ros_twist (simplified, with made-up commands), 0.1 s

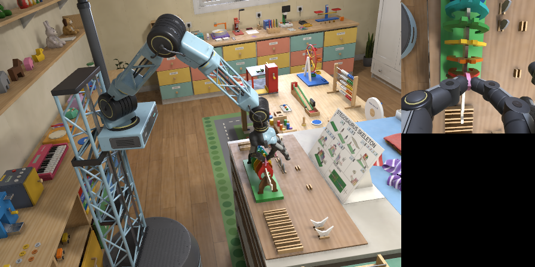R 713 -97 211, 8 22 -97, 98 14 11, 0, tips 0 -11 175, 30 96 176, 0 11 177, -30 95 176. Camera 612 -1371 1071, -12 87 -48, 99 7 -12

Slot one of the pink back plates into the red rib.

twist: {linear: {x: 0.000, y: 0.001, z: -0.022}, angular: {x: 0.00, y: 0.00, z: 0.00}}
gripper: {position: 0.000}
thumb: {thumb_x: 0.000, thumb_y: 0.000, thumb_z: 0.000}
index: {index_x: 0.000, index_y: 0.000, index_z: 0.000}
middle: {middle_x: 0.000, middle_y: 0.000, middle_z: 0.000}
ring: {ring_x: 0.000, ring_y: 0.000, ring_z: 0.000}
